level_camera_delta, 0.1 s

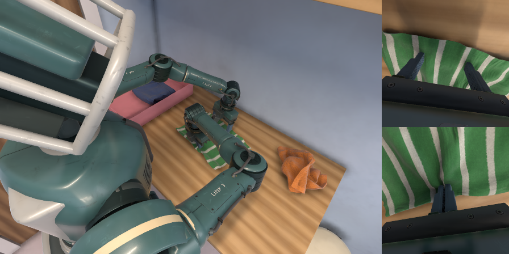R 50 700 561, 13 99 10, 60 0 -80, 2. L 152 698 673, -11 99 -2, 60 5 -79, 84. Base. Camera 1475, 1 72 69, 100 -2 0

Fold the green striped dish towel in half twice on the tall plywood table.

R501504499499500500498 L497502503501500501507 B500500500
